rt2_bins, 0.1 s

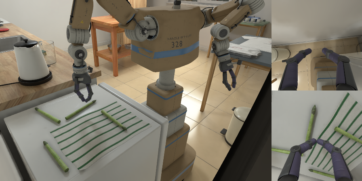R -16 -567 929, 0 0 -100, 87 49 0, 0, tips 0 -9 146, 0 8 146. L 367 115 937, 50 0 -87, 0 -100 0, 29, tips 0 23 146, 0 -23 147. Base. Camera 697 -842 1409, -66 55 -51, 63 77 2

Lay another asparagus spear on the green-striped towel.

0 128 128 128 128 128 128 255 128 128 128 128 128 127 128 128 128 128 128 128 196 128 128 128 128 128 128 128 128 128
